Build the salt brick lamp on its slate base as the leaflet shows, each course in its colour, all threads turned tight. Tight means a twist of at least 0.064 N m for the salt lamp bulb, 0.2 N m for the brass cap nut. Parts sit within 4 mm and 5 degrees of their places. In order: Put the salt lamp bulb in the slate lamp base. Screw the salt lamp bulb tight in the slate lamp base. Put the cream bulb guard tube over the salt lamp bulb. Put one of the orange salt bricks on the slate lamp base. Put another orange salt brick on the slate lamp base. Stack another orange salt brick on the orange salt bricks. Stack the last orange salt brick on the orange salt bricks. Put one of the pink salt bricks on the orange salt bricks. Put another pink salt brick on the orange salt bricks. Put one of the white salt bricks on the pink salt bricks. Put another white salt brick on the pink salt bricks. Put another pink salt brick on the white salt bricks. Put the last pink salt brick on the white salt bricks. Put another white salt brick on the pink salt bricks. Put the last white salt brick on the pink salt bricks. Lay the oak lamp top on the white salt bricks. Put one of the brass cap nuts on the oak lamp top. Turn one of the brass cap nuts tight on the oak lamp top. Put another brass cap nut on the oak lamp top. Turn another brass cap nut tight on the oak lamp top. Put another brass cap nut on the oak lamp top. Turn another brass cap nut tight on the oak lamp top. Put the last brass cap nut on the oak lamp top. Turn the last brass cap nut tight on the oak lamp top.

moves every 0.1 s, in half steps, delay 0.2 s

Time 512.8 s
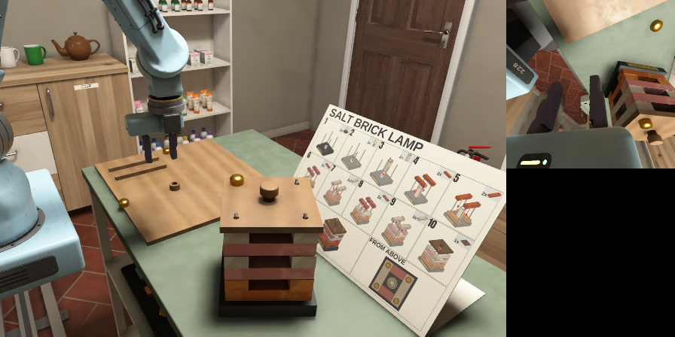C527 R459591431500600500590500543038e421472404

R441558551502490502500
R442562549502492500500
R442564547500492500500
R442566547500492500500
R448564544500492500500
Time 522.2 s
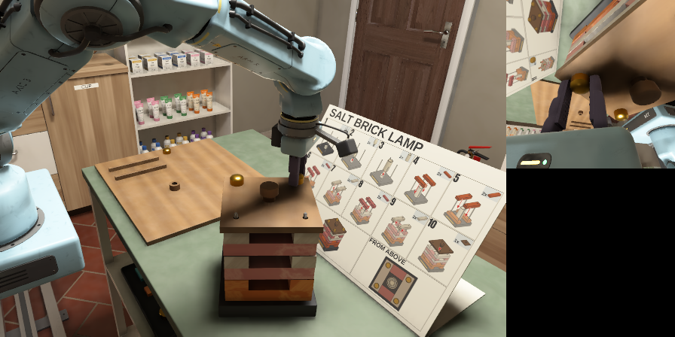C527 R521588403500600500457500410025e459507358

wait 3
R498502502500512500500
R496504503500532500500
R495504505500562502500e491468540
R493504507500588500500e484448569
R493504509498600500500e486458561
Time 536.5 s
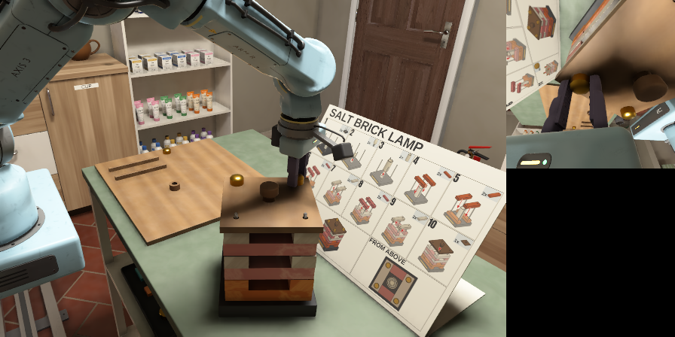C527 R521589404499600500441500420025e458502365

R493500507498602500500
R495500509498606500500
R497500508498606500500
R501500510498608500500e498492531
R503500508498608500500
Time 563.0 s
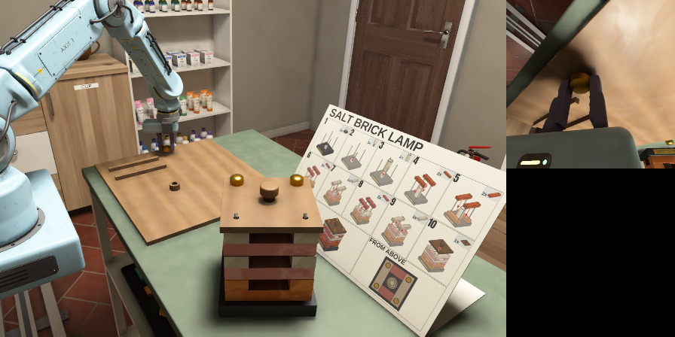C527 R436631531500600500599500511025e416521479

R525442432500442500500
R527444421498434500500
R529446417498432500500
R530448415500430500500
R530450415500430500500e539448416
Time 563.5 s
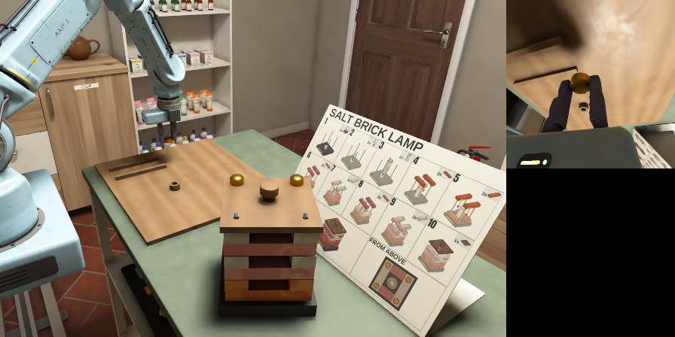C527 R443614512500600500577500563025e424501461

R528452415498432500500
R532454413498432500500
R532456411498430502500
R532462411498432502500
R531464409500432500500
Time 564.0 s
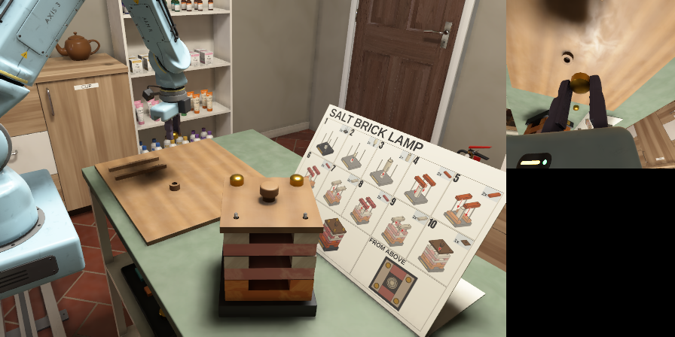C527 R451602490500600500528500596025e431490442

R531466409500432500500
R531468409500430500500
R533470406500430500500
R531472407500430500500e502482415
R533476406498430500500
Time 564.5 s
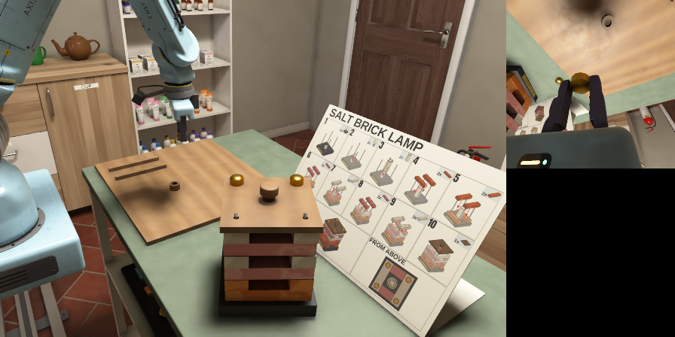C527 R460592465500600501463499593025e434481419

R535480406498430500500
R533482406500430502500
R533484404500432502500
R533486404500432500500
R533486406500430500500e492500426
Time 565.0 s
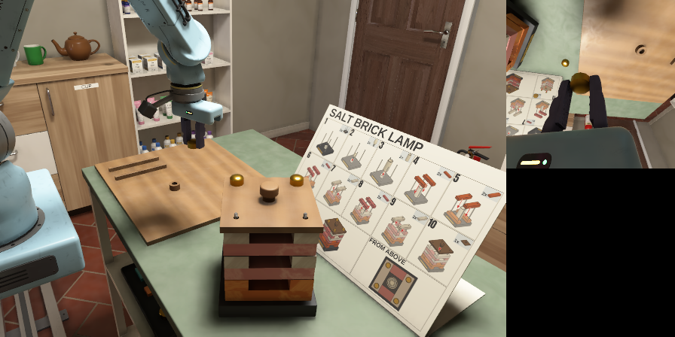C527 R469586439499600500414499550025e433476397

R535488406500430500500
R535492404500430502500
R533494404500430502500
R535496404500430500500
R535498404502432500500
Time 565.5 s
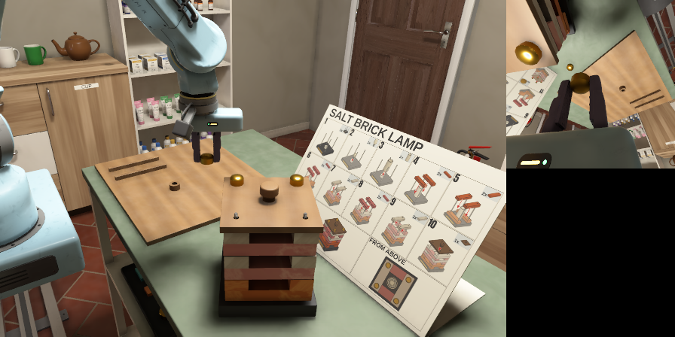C527 R479583412499600500401499486025e430477377

R533498408500434500500
R530498415500438500500e498524432
R523500434500450502500
R518500453500466500500
R509500477500482500500
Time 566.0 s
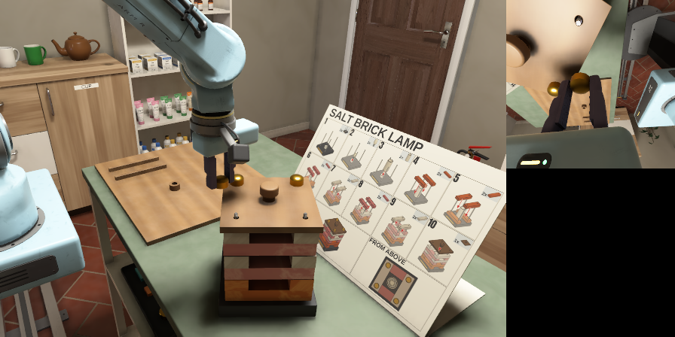C527 R488582387500600500427500432025e429482358

hold
R500500500
hold
hold
hold
hold
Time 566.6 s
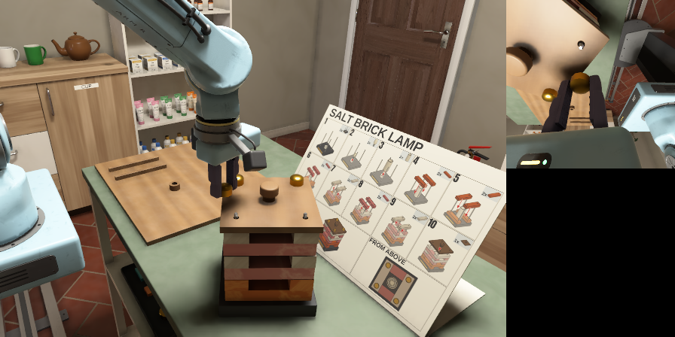C527 R489582383499600500435500424025e429484353

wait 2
R509504491
R515510480
R520514473
R522516471
R515514480
R508510489500500498500
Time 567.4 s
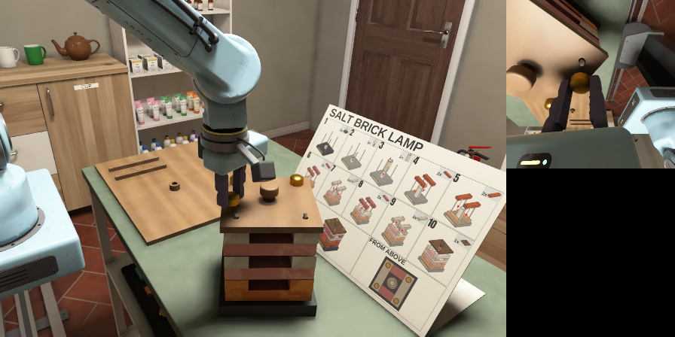C527 R493585378499600500435500424025e431486351

hold
hold
R500500500
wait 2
R500504500
R500508500
R500510500
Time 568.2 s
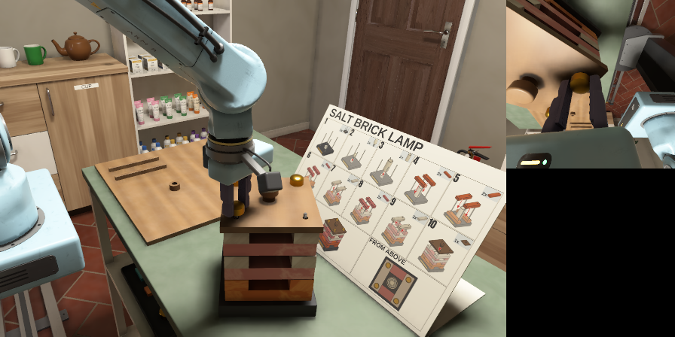C527 R494587376500600500435500424025e432488349

R500508500
R500508502
R500500500
hold
hold
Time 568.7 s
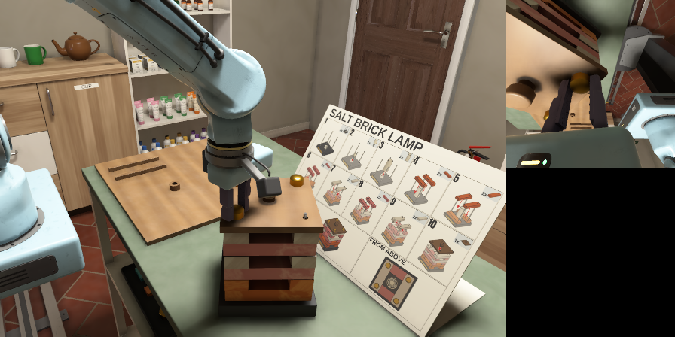C527 R494588375500600500435500424024e433489349

hold
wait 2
R500502502500512500500
R498504502500530500500
R497504507500562500500
R495504509500590500500
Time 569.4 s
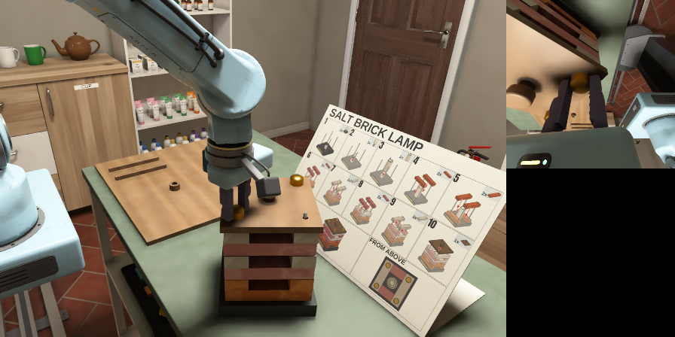C527 R494588376500600500432500427024e433489349

R497504510500602500500
R500504512498608500500
R502504512498608500500e507488537
R504502512500608500500e507492533
R505502509500610500500e509492535
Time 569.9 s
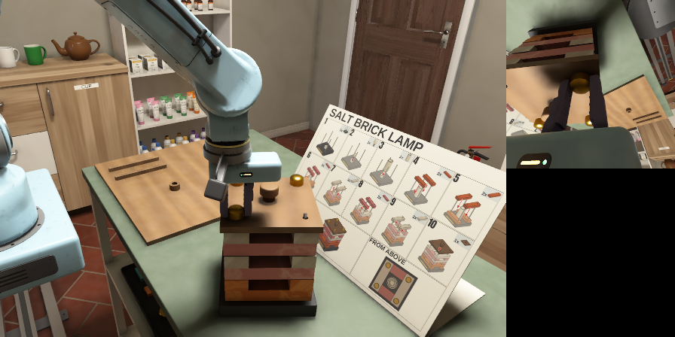C527 R493588378500600500400500498024e434484358

R507502509500612500500
R509502507500612500500
R511502505498614500500
R512502502498612500500
R512502500500614500500
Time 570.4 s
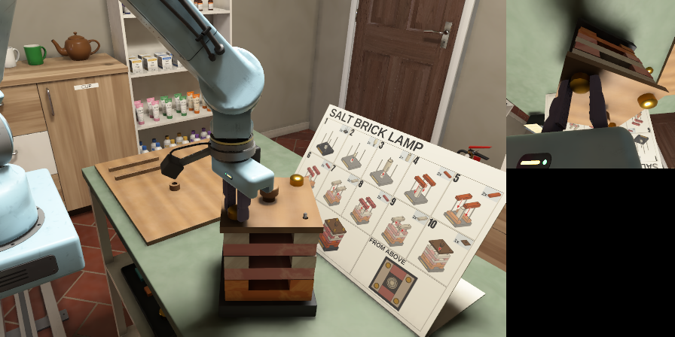C527 R495589381500600500458500591024e436481371

R512502498500612500500e510500527
R511502494498612500500e510502527
R511502492498614500500e510502529
R509500491500614500500
R507500489500612500500
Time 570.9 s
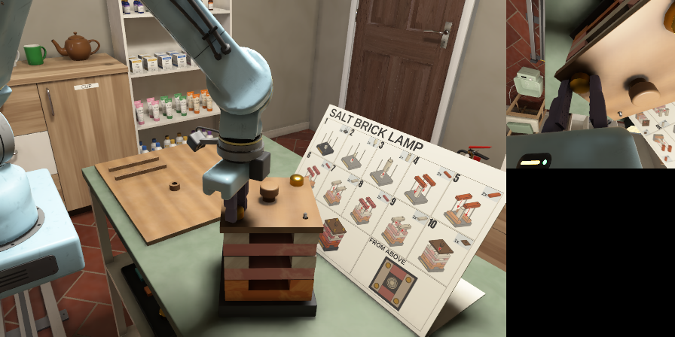C527 R498589380500600500551500586024e438481377

R505500489500614500500
R502500488500612500500
R500498488500612500500
R497498490500612500500e502498526
R495496491498612500500e500498526
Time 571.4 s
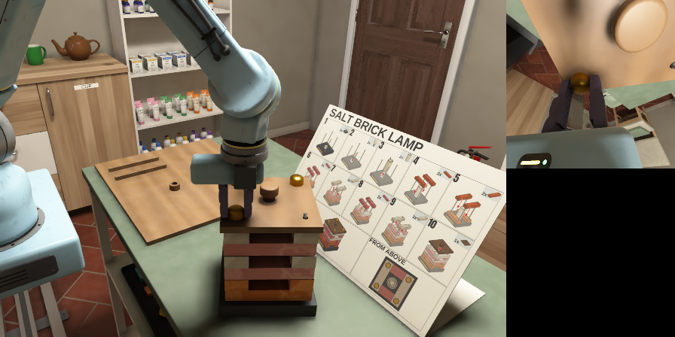C527 R499589377500600500600500495024e440481386

R493494493500612500500
R491494493500612500500
R491492495500612500500
R490492499500614500500
R494490499500584500500
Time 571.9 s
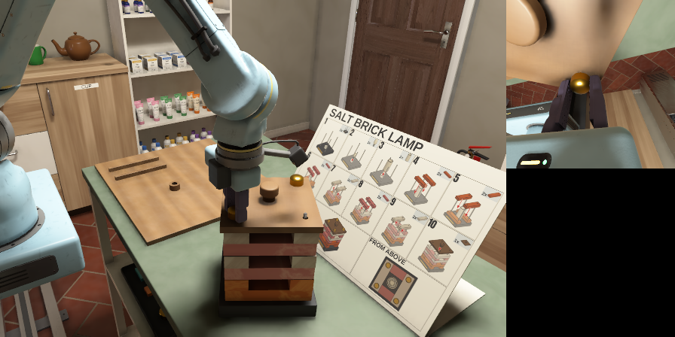C527 R497589375500600500544500410024e441481394

R498490500500536500500
hold
R502490500502500498500
hold
R502490500502498498510
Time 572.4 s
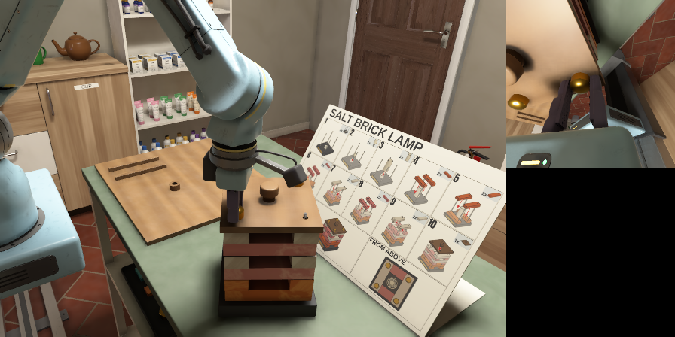C527 R496589375499600499485499401024e441482400

R502494498500492498509
R501500496500480500500
R505506495500452500500e504502473
R512504498500414500500
R514500502502392500500
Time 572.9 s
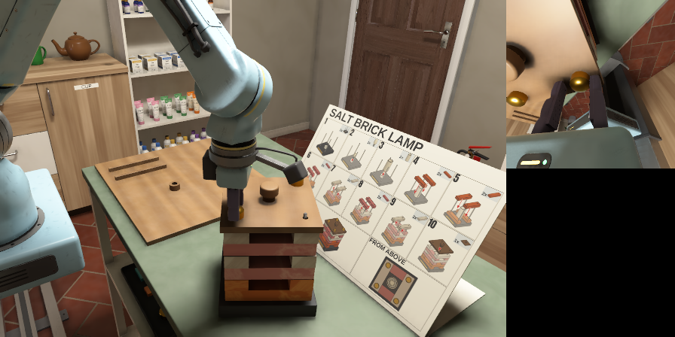C527 R496588374500600500492500400034e441481399

R513502506500388500500
R511500508500388500500
R510500513500388500500e499502466
R508500513500386500500e497502464
R504500514500388500500
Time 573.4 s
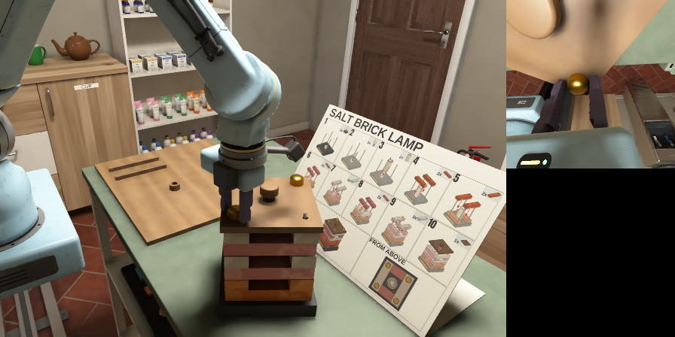C527 R499589375500600500577500436034e441481391

R500500516500388502500
R498500516500386502500
R496500513500386500500
R492500511500388500500
R487500510500388500500e491498467
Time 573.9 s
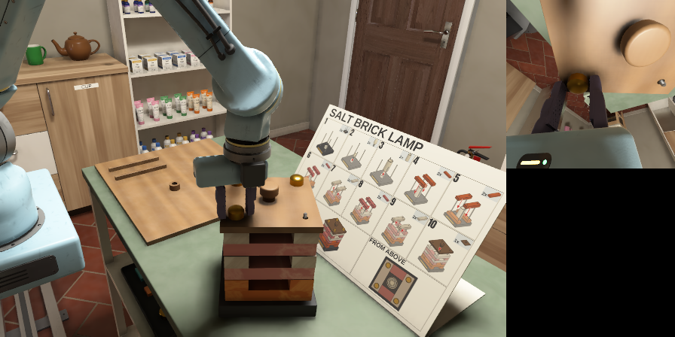C527 R500589379500600500592500538034e440482383

R487500508500388500500e489500463
R484500504502388500500
R484502504500388502500
R486500498500386500500
R485500496502386500500
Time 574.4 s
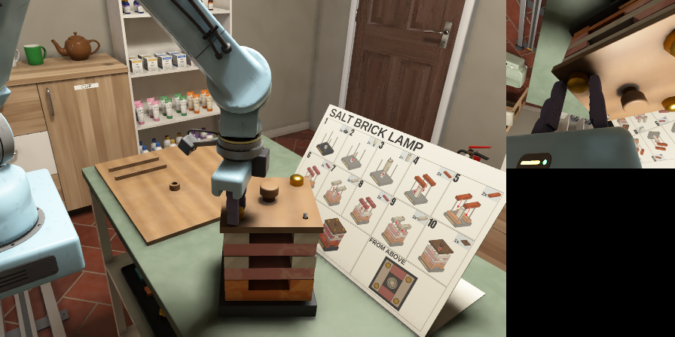C527 R497589382500600500510500599034e437481374

R485500492500390500500
R488500490500392500500e490508459
R492500489500390502500e493512452
R494502485500392502500
R496502486502394500500
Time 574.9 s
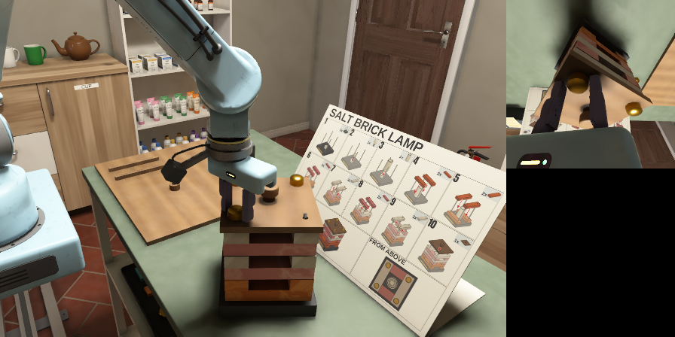C527 R493588380500600500418500557034e434482365

R500500486502396500500
R502500486500396500500
R506500487500398502500
R507500489500406502500e501526451
R505500493502442500500e501522462
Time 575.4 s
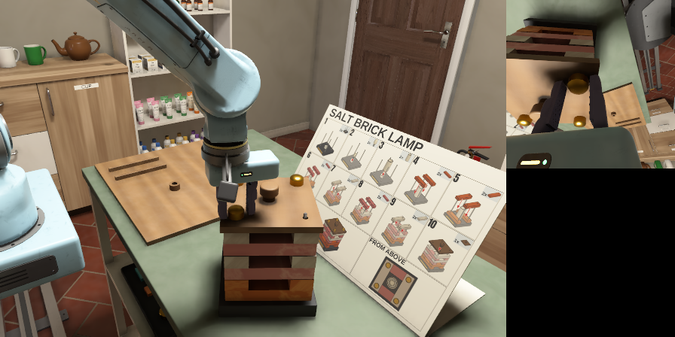C527 R493589376500600500408500460034e433486354

R504500497502480500500
hold
hold
R500502502500514500466
R501502508500532500500
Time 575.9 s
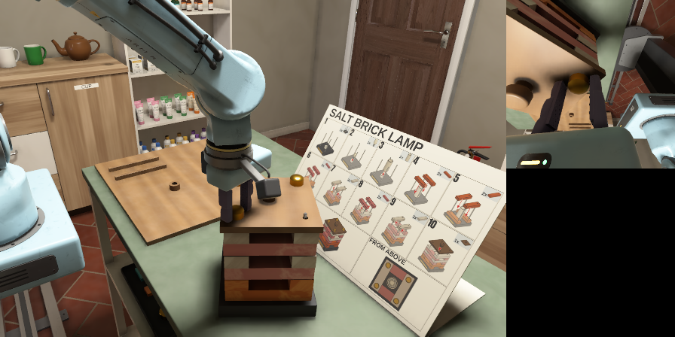C527 R494588375500600500435500424034e433490347

R497500510500562500500
R495500509498588500500
R495500511498602500500e501482534
R498500512500606500500e501484534
R500500512500606500500e503484538
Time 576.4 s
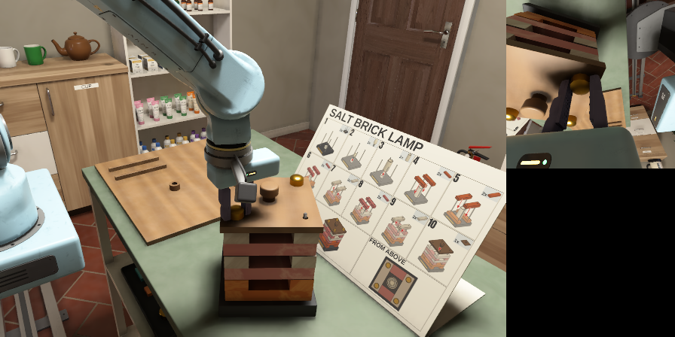C527 R494589377500600500409500459024e434487352

R502500512498608500500e504486540
R506498511498610500500e506488540
R508498511498612500500
R509498509498612498500
R511498507498612498500
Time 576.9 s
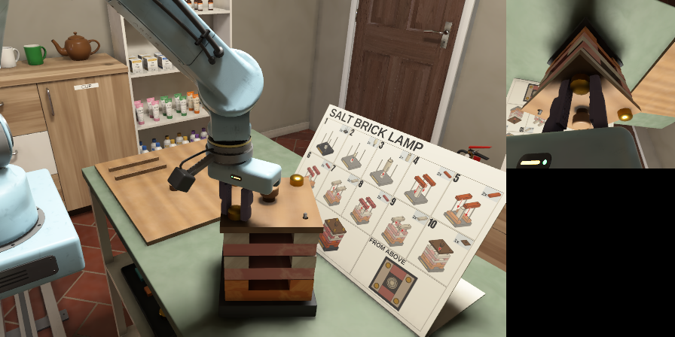C527 R494589380500600500418499557024e435484362

R513498504500612500500
R512498500500612500500
R512498498498610500500e508498529
R512498496498614500500e508498527
R511498492498614500500e508498529
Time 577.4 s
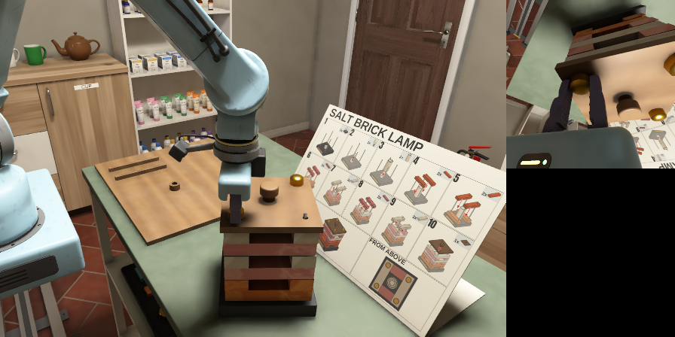C527 R497589381500600500510500599024e437482373

R509498491498614500500
R507498489498612500500
R505498489498612500500
R502498488498612500500
R500498488500612500500
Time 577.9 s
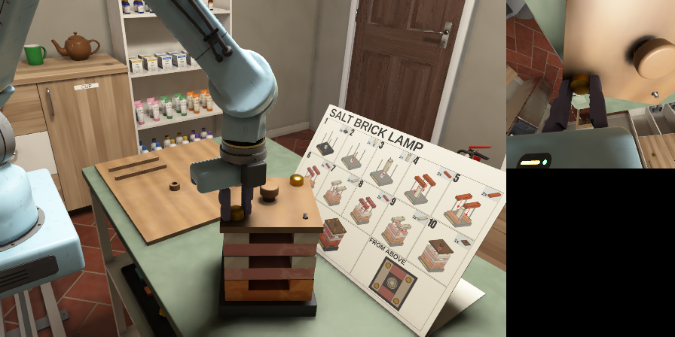C527 R499589379500600500593500537024e439481381

R496498488500614500500e501500522
R494498489500612500500
R493498491500612500500
R491498493500612500500
R489498495500610500500
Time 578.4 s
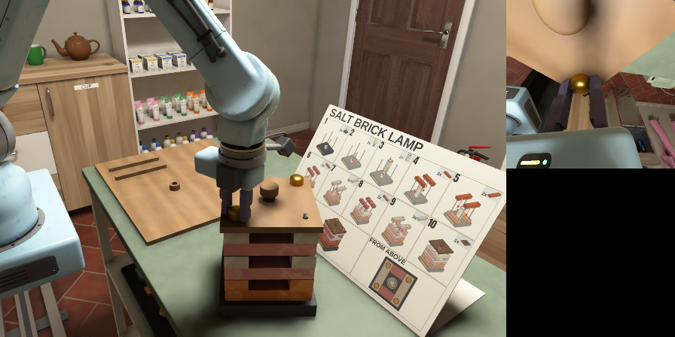C527 R499589376500600500577500436024e440481388

R488498498500612502500
R492498499500584502500e501500522
R496498499500538500500
hold
hold
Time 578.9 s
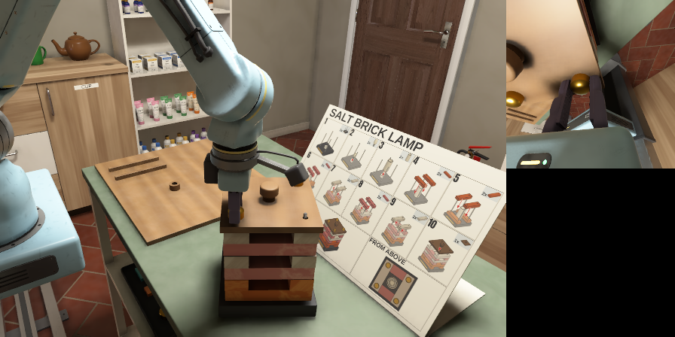C527 R496589375500600500489500401024e441481397

R501498496500488500510
R503498493500470500500
R507498495500436500500
R512500500500404500500
R515500504500390500500
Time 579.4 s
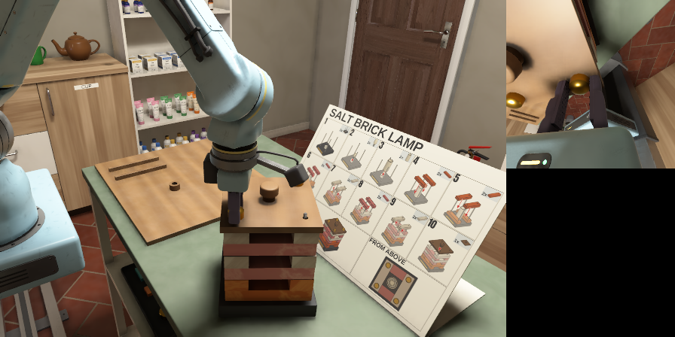C527 R496589374500600500495500400033e441481396

R513500506500386500500e501502462
R512500510500386500500
R510500513500386500500
R506502515500388500500
R502502516500388502500
